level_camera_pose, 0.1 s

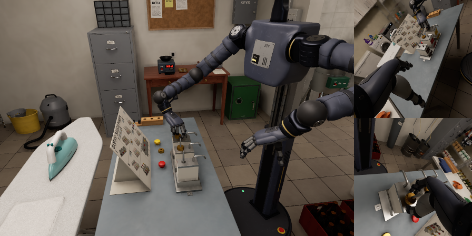R -9 654 1067, 1 100 0, 75 0 -67, 39, tips 15 20 124, 24 74 125, 6 74 125, -10 40 66, -21 39 59. L 278 480 630, 0 100 0, 86 0 -51, 96, tips 15 12 123, 21 -106 124, 4 -106 125, -13 -107 122, -28 -104 102. Base. Camera 807, -1 46 89, 100 2 0
R498664517501600500575500433039t500500500i500500500m500500500r500500500l500500500 L570620408500600500586500449096t500500500i500500500m500500500r500500500l500500500 B500500500

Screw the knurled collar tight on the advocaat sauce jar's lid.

R498664517501600500574500433034t500504500i500496500m500496500l501500499 L570620407
